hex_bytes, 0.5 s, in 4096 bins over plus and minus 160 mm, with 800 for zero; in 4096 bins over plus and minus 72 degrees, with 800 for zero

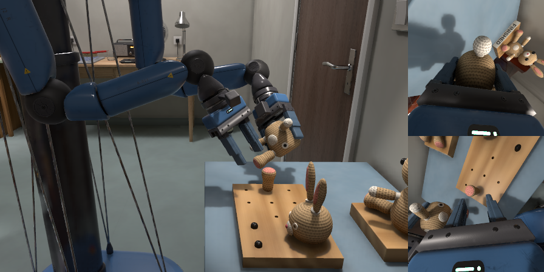R 102 295 694, 52 84 -16, -74 35 -57, 45. L 210 310 799, 27 69 -67, 52 -69 -50, 79. Base. Camera 1188, 0 34 94, 100 0 0

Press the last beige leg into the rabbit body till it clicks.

8037478F17828FC50184A80080080080080080043A800800800
